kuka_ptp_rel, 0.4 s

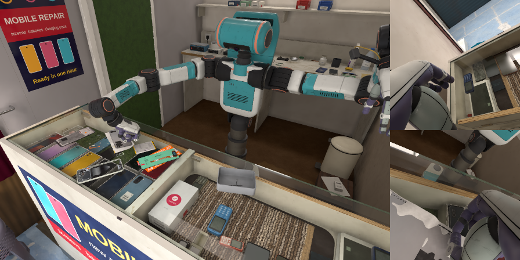R joints 91 34 -85 46 108 -112 -132, 580 -291 954, 9 -6 -99, -85 51 -10, 0, tips 17 41 104, 20 50 101, 7 33 70, -8 29 64, -17 31 57. L joints 124 84 -75 97 79 -102 26, 421 520 1241, 0 0 -100, -94 -34 0, 93, tips 15 10 122, 21 -103 119, 4 -105 123, -13 -106 119, -28 -102 98. Torso joints 374. Camera 1127 380 1550, -72 -44 -54, -52 85 0

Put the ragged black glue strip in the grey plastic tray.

R: PTP_REL {A1 0.39, A2 1.49, A3 1.58, A4 1.41, A5 1.47, A6 1.12, A7 6.41}
R: GRIP(0.3)
